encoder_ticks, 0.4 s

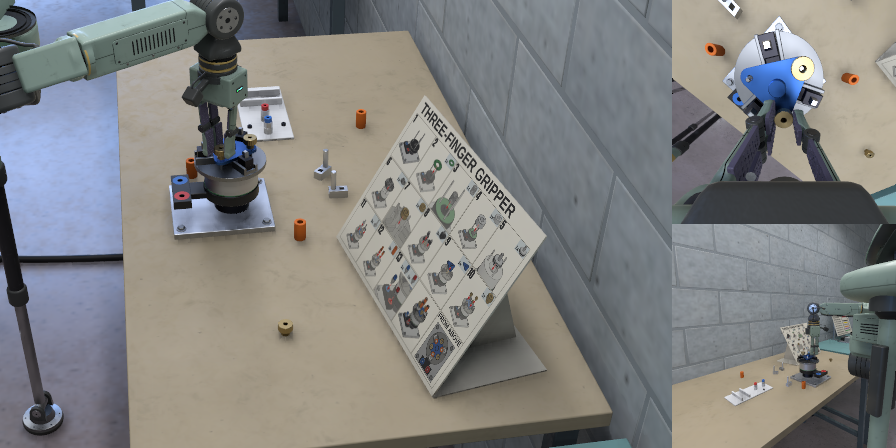R joints 76 114 -76 114 -62 93 158, 627 -96 160, 0 0 -100, 89 -46 0, 22. Torso joints 618. Base. Camera 923 -1683 1139, -5 81 -58, 100 8 3
2917,3351,1187,3340,1344,3101,3846,22,618,0,0,2048

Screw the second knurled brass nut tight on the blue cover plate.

2888,3263,1238,3341,1287,3183,3335,38,618,0,0,2048
